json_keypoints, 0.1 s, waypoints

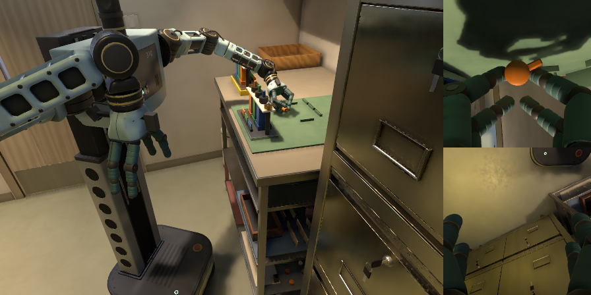R 302 -329 1093, 0 0 -100, 0 100 0, 112, tips 19 -66 131, 19 66 131, -19 66 131, -19 -66 131. L 498 450 911, 53 -64 -56, 81 57 11, 18, tips 19 17 130, 19 -17 130, -19 -11 128, -19 11 128. Base. Camera 605 -694 1402, -29 80 -52, 95 31 -6
{"right": {"points": [302.5, -328.4, 1213.3, 302.2, -394.4, 1093.4, 302.2, -262.7, 1093.2], "thumb": [18.6, -65.8, 131.2], "index": [18.6, 65.7, 131.2], "middle": [-18.6, 65.7, 131.2], "ring": [-18.6, -65.7, 131.2]}, "left": {"points": [435.2, 526.6, 978.0, 513.6, 460.4, 913.0, 482.8, 438.7, 909.0], "thumb": [18.7, 17.3, 130.3], "index": [18.6, -16.7, 130.4], "middle": [-18.6, -10.6, 128.4], "ring": [-18.6, 11.0, 128.4]}, "base": [0.0, 0.0, 0.000]}

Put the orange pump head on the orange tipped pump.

{"right": {"points": [302.0, -329.2, 1212.6, 301.8, -395.2, 1092.7, 301.9, -263.5, 1092.6]}, "left": {"points": [434.5, 527.1, 994.1, 506.4, 456.3, 928.2, 488.5, 443.7, 925.9], "thumb": [18.7, 13.7, 129.0], "index": [18.6, -10.5, 128.2], "middle": [-18.6, -10.9, 128.6], "ring": [-18.6, 11.4, 128.5]}, "base": [0.0, -0.1, 0.000]}
